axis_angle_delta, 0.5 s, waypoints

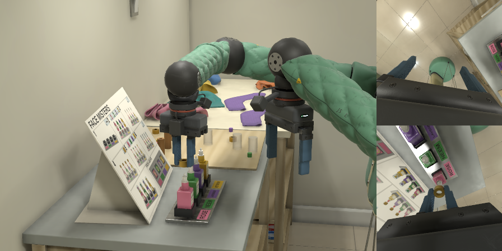R 653 301 152, 0 0 -100, -95 31 0, 25. L 395 518 236, 0 0 -100, 57 -82 0, 110. Camera 370 1767 642, 18 -95 -26, -98 -18 -1

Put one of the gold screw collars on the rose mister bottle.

right position: -0.1 0.0 -3.7; gripper: 0.0
left position: 0.0 0.0 0.0
